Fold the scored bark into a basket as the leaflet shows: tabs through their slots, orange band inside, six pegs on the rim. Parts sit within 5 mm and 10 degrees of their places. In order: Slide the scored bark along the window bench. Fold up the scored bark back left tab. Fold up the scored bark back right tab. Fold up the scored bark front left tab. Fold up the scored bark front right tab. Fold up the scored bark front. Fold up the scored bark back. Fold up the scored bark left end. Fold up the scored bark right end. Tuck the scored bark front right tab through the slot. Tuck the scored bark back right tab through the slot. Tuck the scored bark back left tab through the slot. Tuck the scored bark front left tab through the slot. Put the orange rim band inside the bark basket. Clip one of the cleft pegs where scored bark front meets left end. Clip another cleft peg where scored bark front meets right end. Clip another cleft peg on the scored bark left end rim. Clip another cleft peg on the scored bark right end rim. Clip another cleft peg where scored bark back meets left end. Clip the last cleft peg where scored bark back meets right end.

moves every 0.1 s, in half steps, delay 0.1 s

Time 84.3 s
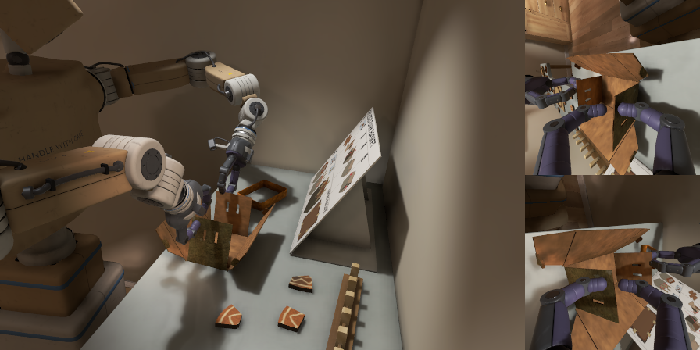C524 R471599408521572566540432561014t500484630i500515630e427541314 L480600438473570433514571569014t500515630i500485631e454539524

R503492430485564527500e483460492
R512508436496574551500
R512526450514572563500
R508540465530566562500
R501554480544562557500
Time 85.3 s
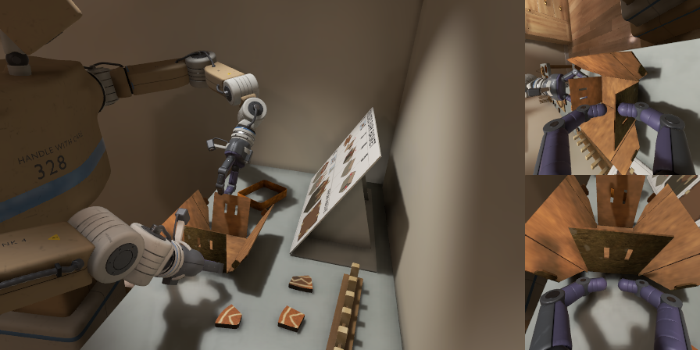C524 R473617395522564574596498473014t500484630i500515630e419558305 L479600436474570433514571569014t500515630i500485631e454539523

R508516536 L481504448
R504506524 L480514446
R502498513 L481522448498500501500e509514460
L483530454499500503500
L487534463501500504500
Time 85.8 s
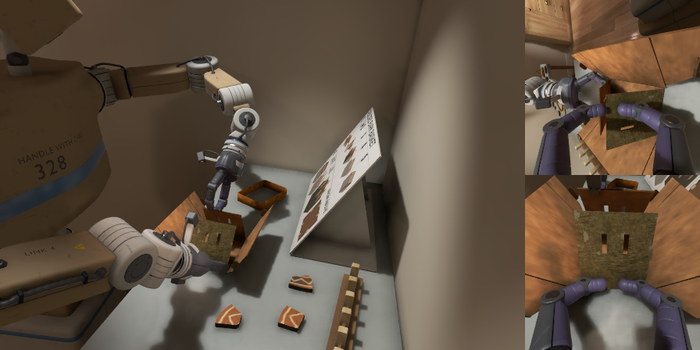C524 R475620402522562575596500471014t500485630i500515630e423562309 L474605420472569434513571569014t500515629i500484631e458542513

L488538469502500506500t500501501
L491536477502500506500i500502499
L490536482503500505500
L491532484502500503500t500499499i500504498
L495512493t500495498i500506497
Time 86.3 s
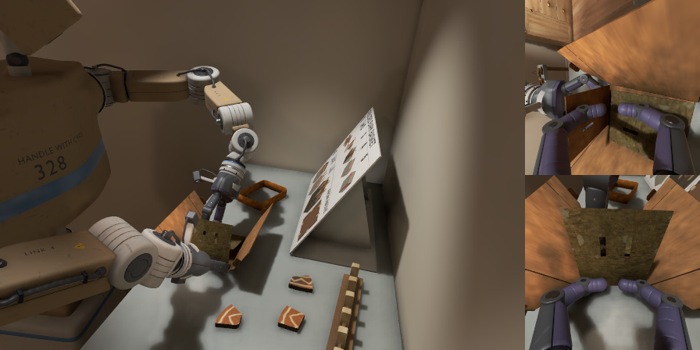C524 R476620402522562575596500471014t500485630i500515630e423562309 L472614414469569435510571570014t500516630i500485630e459548506

Rt500500501 L497502499t500495497i500507496
L498498501500500500500t500497499i500504498
Lt500504502i500496503
hold
L497498502t500505502
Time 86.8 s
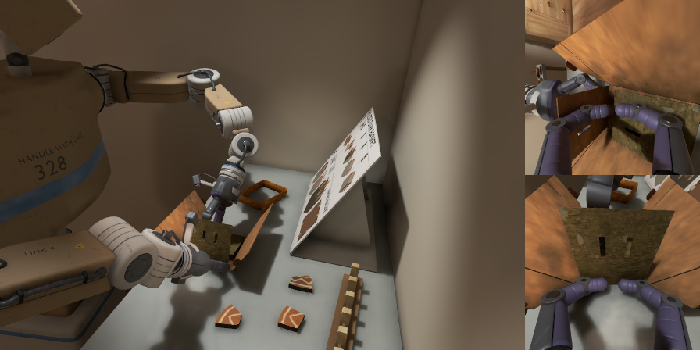C524 R475620402523562575596500471014t500485630i500515630e423562309 L472615413468569435510571570011t500514629i500487630e459549504

hold
Lt500502501
R498498504 L496498505
Rt500499500
hold
hold
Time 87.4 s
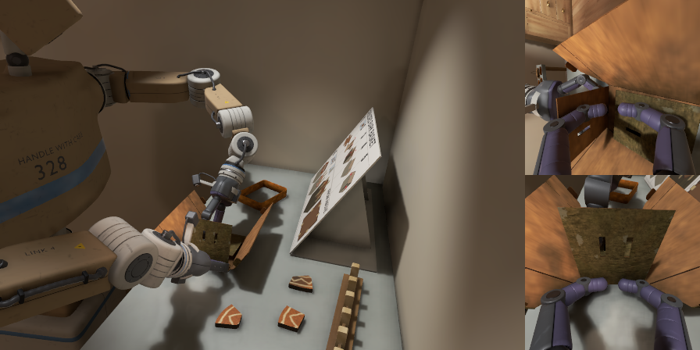C524 R475620402523562575596500471014t500484630i500515630e423562309 L472615414468569435510571570014t500515630i500485631e459549505

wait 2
L499498503
L498496504
L500486507
L502474513499500496500
R496496498 L504460527498500494500t500499500
R494494492 L506450537497498492500
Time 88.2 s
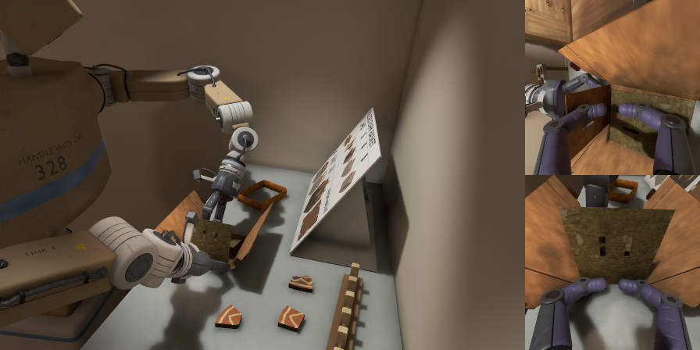C524 R475620402522562575596500471015t500484630i500515630e423562309 L473612416470569435511571570015t500517631i500485631e459547506

R492488481 L512446550496496491500
R489486474502500499500 L516448562499492491500
R489486474503500498500t500501500 L523454569507478495500
R492486478506500498500 L530464569514460503500
R493488483508500497500 L539480563524442517500e484466526
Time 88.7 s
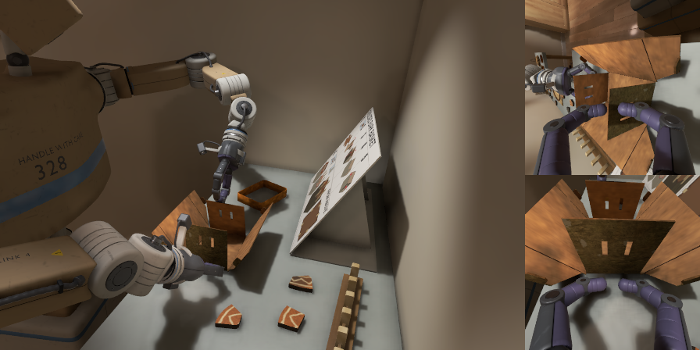C524 R473617395523559577596500471014t500485630i500515630e417561304 L480598433486573433502567574014t500515631i500485631e454538526

R494490487508500497500 L545496554532432532500e495468493
R495490489509500499500 L542508544530428547500
R497490488509500499500 L534518535524430559500
R495492489508500497500 L520524525511436563500
R493490490509500496500 L507526517500442560500
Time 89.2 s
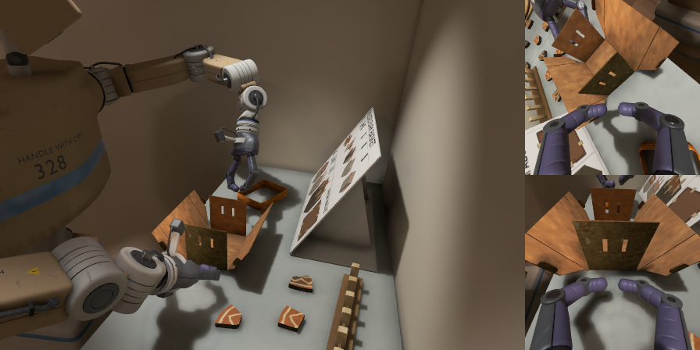C524 R472615392525553581596500471014t500485630i500515630e412562301 L490602445488583445431533564014t500515631i500485631e455537521

R494490492508500497500 L500526514492448556500
R495492493506500498500 L496524512490456548500
R497492495506500498500 L497518509492466537500
R498494497 L497512507494476526500
L497504502496488512500
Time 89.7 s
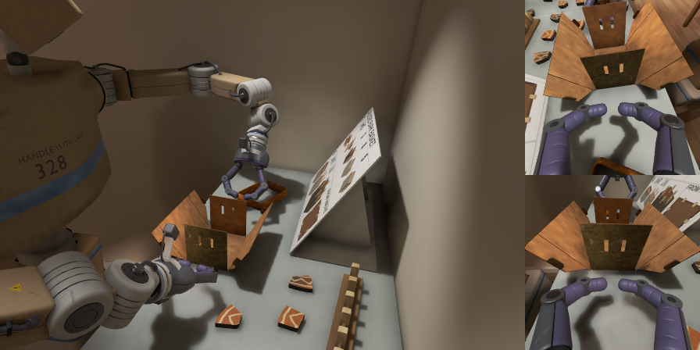C524 R472614390526547584596500471014t500485630i500515630e409563299 L490607447479572434405502533014t500515631i500485631e456547523

R497498499
hold
hold
L497498502
Re505494504 L497500502e503494493
Le502488492
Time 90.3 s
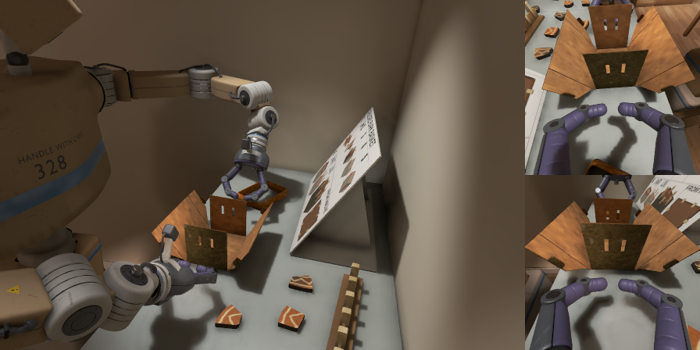C524 R472614390526547584596500471014t500485630i500515630e409563299 L490608447479571433404499529014t500515631i500485631e456548524

hold
Re506490505 L497496499e502490489
R498496501
hold
R497500502 L497500502
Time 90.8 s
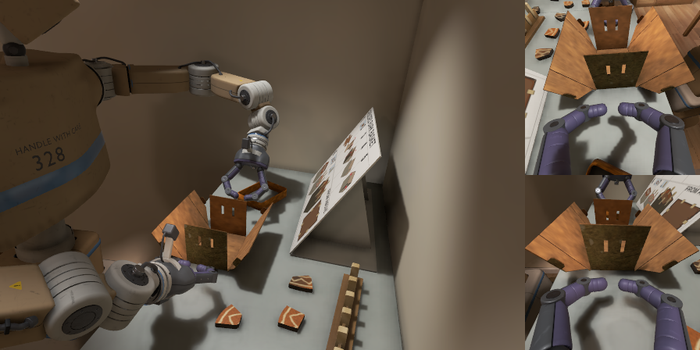C524 R472614390526547584596500471014t500485630i500515630e409560300 L490608447479571433404499530014t500515631i500485631e455546523

hold
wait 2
Lt500504502i500496502
Lt500523511i500477512
Lt500555510i500444512
Lt500572497i500425498
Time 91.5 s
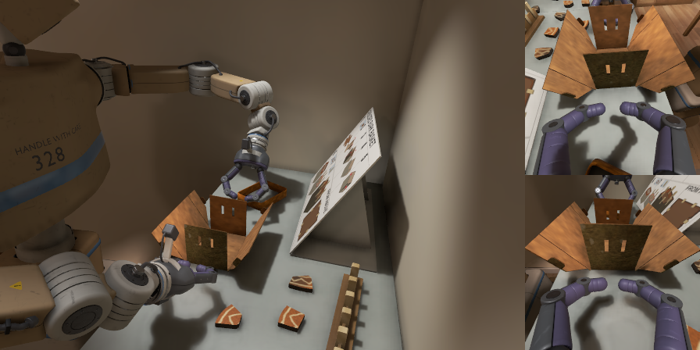C524 R472614390526547584596500471014t500485630i500515630e409560300 L490608447479571433404499529027t500523635i500479635e455546523

Lt500561484i500436485
Lt500533484
hold
hold
hold
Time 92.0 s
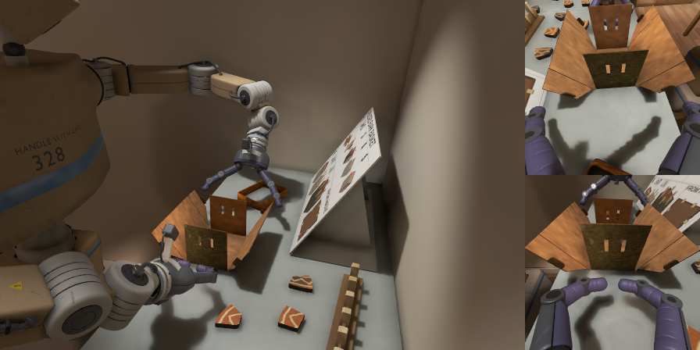C524 R472614390526547584596500471014t500485630i500515630e409560300 L490608447479571433404499529126t500601627i500398629e455546523

Rt500496503i500503503
Rt500476511i500523512
Rt500444510i500556512
Rt500428497i500575498
Rt500440484i500564485
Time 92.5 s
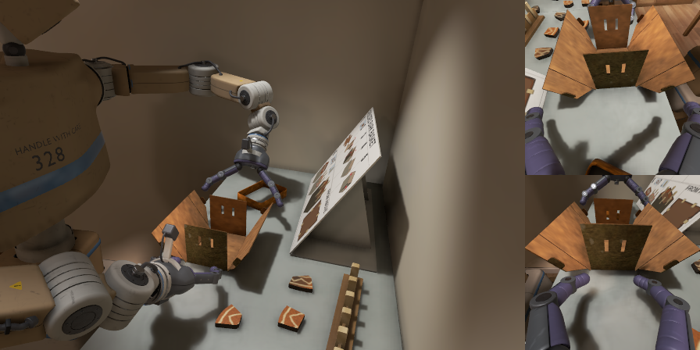C524 R472614390526547584596500471118t500431642i500566645e409560300 L490608447479571433404499529126t500601627i500398629e455546523

Rt500467484
hold
hold
hold
R501496504t500502502i500497503 Lt500498502i500503502
R502496511t500505504i500493506 Lt500496503i500507505
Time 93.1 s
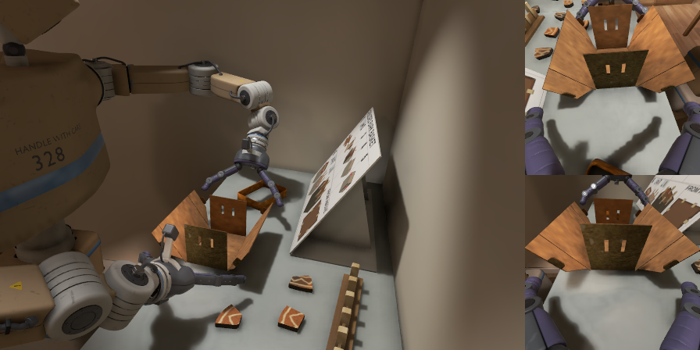C524 R472614390526547584596500471126t500399627i500601629e409560300 L490608447479571433404499529126t500601627i500398629e455546523

R506496520500498500500t500501501i500498501 Lt500498501i500502501
R509496528502496499500t500502502i500496503 L495496503t500496503i500505504
R510494529500494500500t500503503i500498500 Lt500499501i500501501
R508494526t500502502i500499500 L494496502500498500500t500497503i500505504
R504492517497498499500t500505503i500495503 L494494502t500501499i500499499
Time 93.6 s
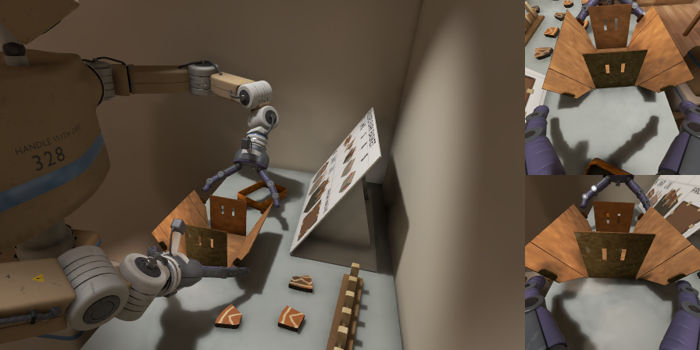C524 R474613396523547585597500474126t500404631i500595634e415561304 L490608447479571433404500529126t500596630i500404633e455546524

R501490509t500505504i500496502 Lt500498501i500503502
R499490503496500501500 L496496501t500497503i500502500
R498492501496500501500t500503503i500497502 L494496502t500497503
R497492502496500501500t500504503i500495503 L494496502500498500500t500498503i500502501
R497492499496500501500t500501501i500495503 L494496502t500497503i500504502
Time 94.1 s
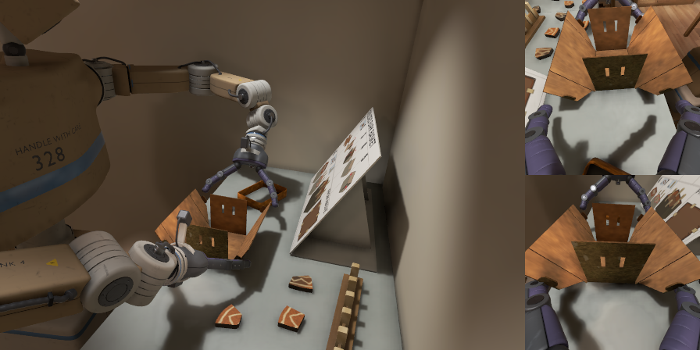C524 R475612397522550584597500475126t500409636i500591636e416560304 L489607448480571432404499528126t500593633i500408635e455546525

R497490499496500501500t500505502i500490505 Lt500496504i500504503
R497490499496500501500t500507504i500486507 L496494501t500494504i500506504
R497492499494498502500t500507504 L496494501t500497501i500504502
R497492499494498502500t500505503i500491504 L494496502500498500500t500494503i500509505
R497492499496500501500t500513507i500486506 L495496503t500499500i500501500
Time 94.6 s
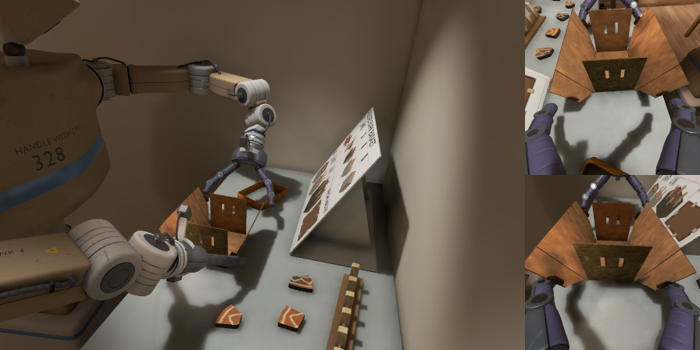C524 R475610397521554582597500475126t500418640i500576644e417557305 L489606448480571432404499528126t500587638i500414639e454546526

R497492499496500501500i500487506 Lt500497502i500504502
R497490499496500501500t500508504i500491504 L496494501t500499502i500501502
R497492499496500501500t500505503i500494503 L496496501499498498500i500501502
R497492499496500501500i500498501 L494496502t500497502i500501502
R498492501494500502500i500498500 L494496502i500503501
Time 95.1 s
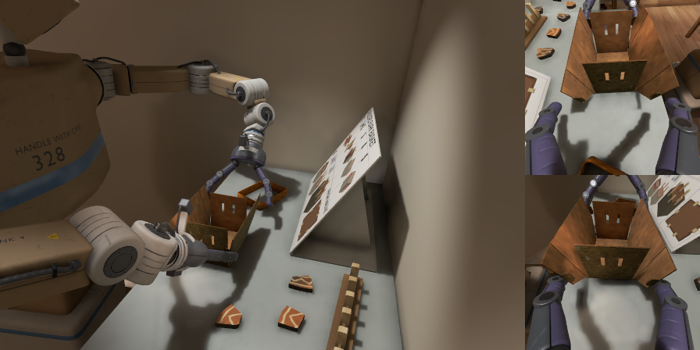C524 R474609396521557579597499475117t500430647i500564650e418555305 L488606448481571432403500526126t500584641i500417642e454547528

R499490498t500501500i500501499 L496494501t500494503i500509504
R499490498496500501500t500500498i500506497 Lt500496502i500506503
R497492499496500501500t500501499i500502499 L494496495500498500500t500497502i500502502
R497492499496500501500t500505501i500493501 L491496487i500502502
R497492499494500502500t500510502i500485502 L488496472t500498502i500503502
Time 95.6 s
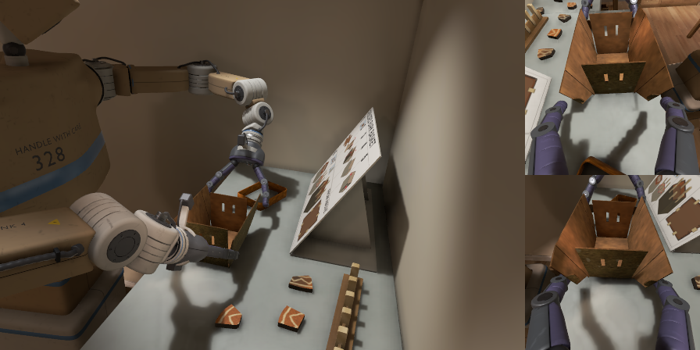C524 R474607396520561577597499475118t500432647i500566648e419553305 L487606447482571432403500525126t500578644i500423645e454547528

R497492499 L485496457t500496502
R497492499497500502500t500507500i500491500e506486505 L484496448i500506503
R497492499t500502499i500497499 L483496444t500495501i500503500
R498494501497500499500i500501499 L484496445t500497501i500504501
Rt500496499i500508499 L484498453t500494502i500509502
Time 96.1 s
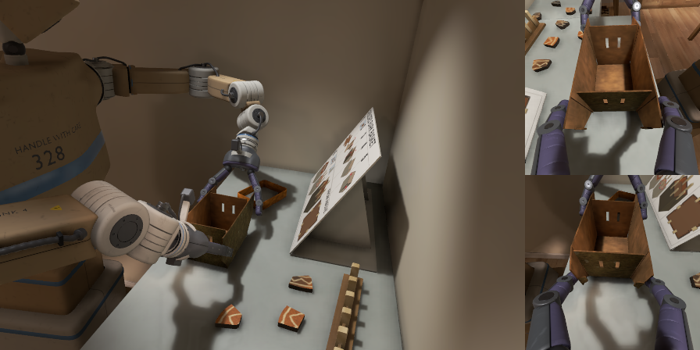C524 R474606396519564575597500475093t500442648i500551649e420550306 L484605436482571432403500525126t500574646i500429648e456548522

Rt500495499i500509499 L489498466t500494502i500510502
Rt500495499i500510498 L491498480i500507502
Rt500494499i500509498 L496498491t500497501i500503500
Lt500498500
Lt500498500i500501499
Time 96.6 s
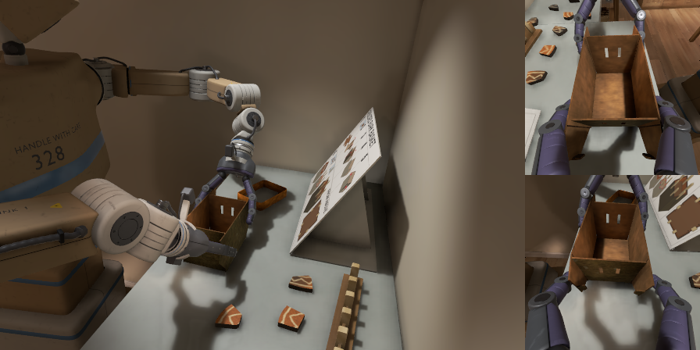C524 R474606396519564574597500475111t500435647i500563647e420550306 L482605427482571432403500525112t500567648i500438650e457549517

L497496502t500497500i500503500
Lt500497500i500504500
Lt500496500i500505500
Lt500496500i500507500
L496496501t500495500i500508500
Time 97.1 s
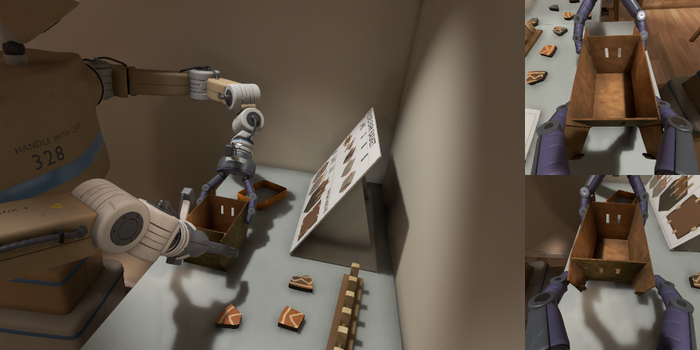C524 R474606396519564574597500475117t500432646i500566647e420550306 L482605427482571432403500525102t500561648i500443649e457549517

R497498502 L494494499t500493500i500509500
Lt500493499i500509499
Lt500493499i500509499
Lt500492499i500510499
Lt500490500i500512499
